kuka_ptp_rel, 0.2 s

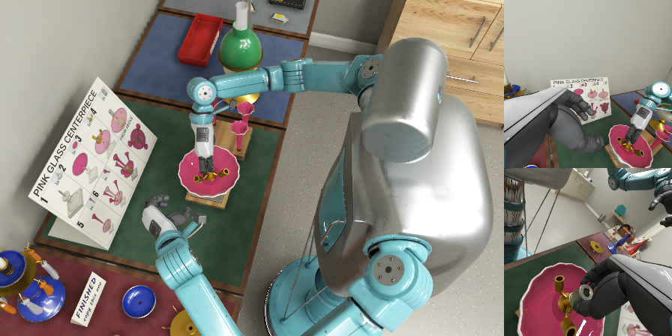R joints 45 35 -41 82 85 -83 -65, 462 -188 153, -3 0 -100, -4 100 0, 28, tips 17 24 124, 24 68 126, 6 67 125. L joints 56 41 -48 104 81 -53 46, 496 60 346, -22 -73 -65, -96 29 0, 40, tips 15 -19 125, 24 -74 126, 6 -75 125. Torso joints 408. Base. Camera 307 537 1308, 2 -53 -85, -100 -9 4

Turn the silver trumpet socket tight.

R: PTP_REL {A1 7.17, A2 -5.87, A3 -4.86, A4 -12.21, A5 2.40, A6 -11.69, A7 -21.03}
R: GRIP(28.2)
R: SET_index({index_x 0.0, index_y -3.8, index_z -0.2})
R: SET_middle({middle_x 1.0, middle_y -0.8, middle_z 0.0})
L: GRIP(40.2)
